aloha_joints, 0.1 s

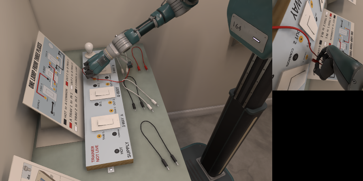R joints -12 51 -12 91 11 -14 -22, 503 -432 71, 53 -55 -64, 72 69 -1, 0, tips 18 35 107, 19 55 109, 6 45 63, -10 43 56, -22 41 51. Torso joints 899. Base. Camera 609 394 787, -28 -63 -72, -92 39 1
[-0.202, 0.893, -0.204, 1.582, 0.200, -0.247, -0.383, 0.00, 0.018, 0.035, 0.107, 0.019, 0.055, 0.109, 0.006, 0.045, 0.063, -0.010, 0.043, 0.056, -0.022, 0.041, 0.051, 0.899, 0.000, 0.000, 0.000]

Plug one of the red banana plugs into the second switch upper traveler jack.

[-0.195, 0.884, -0.211, 1.562, 0.196, -0.233, -0.387, 0.00, 0.018, 0.040, 0.104, 0.020, 0.050, 0.106, 0.006, 0.045, 0.063, -0.010, 0.043, 0.056, -0.022, 0.041, 0.051, 0.899, 0.000, 0.000, 0.000]
